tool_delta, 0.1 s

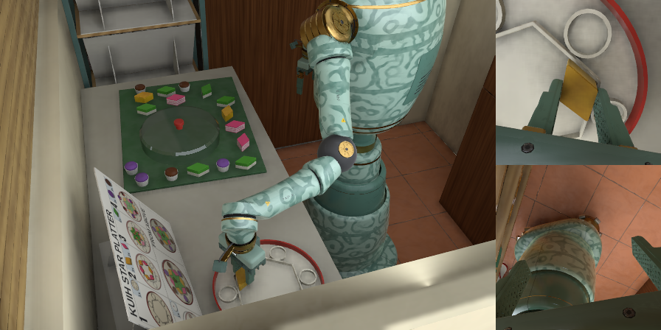R 229 1041 1610, -1 100 -1, 56 1 83, 110. L -10 999 706, 3 100 3, -69 0 72, 35. Base. Camera 1034, 0 67 74, 100 0 0

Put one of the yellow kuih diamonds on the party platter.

R500500500 L501501503500500500496 B500500500
